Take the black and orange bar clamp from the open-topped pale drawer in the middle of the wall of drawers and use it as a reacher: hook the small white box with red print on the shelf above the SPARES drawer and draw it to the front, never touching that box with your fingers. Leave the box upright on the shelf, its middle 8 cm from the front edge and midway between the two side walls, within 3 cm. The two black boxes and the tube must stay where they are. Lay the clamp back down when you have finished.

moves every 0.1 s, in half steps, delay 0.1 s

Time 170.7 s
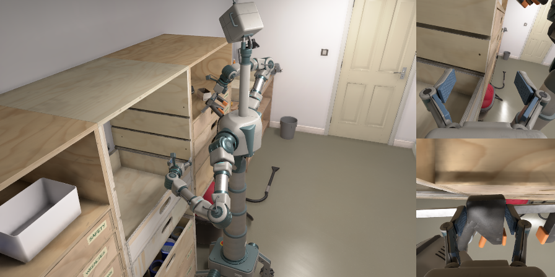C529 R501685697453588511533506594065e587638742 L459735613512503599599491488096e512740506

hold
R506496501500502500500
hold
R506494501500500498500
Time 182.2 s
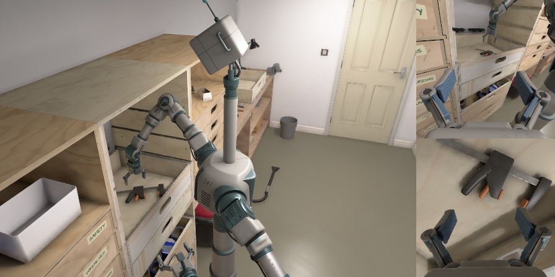C529 R392770610489598514580500560096e446659629 L465735452450503587586491550096e572740399

hold
hold
hold
hold
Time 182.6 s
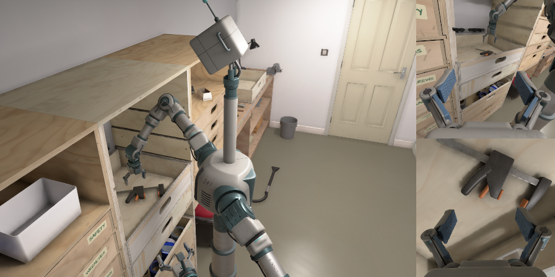C529 R392770609489598514580500560096e446659629 L465735452450503587586491550096e572740399

hold
hold
hold
hold
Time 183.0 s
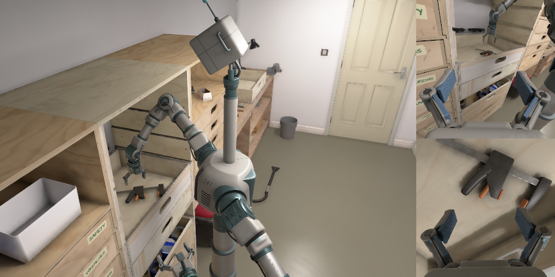C529 R392770609489598514580500560096e446659629 L465735452450503587586491550096e572740399

done
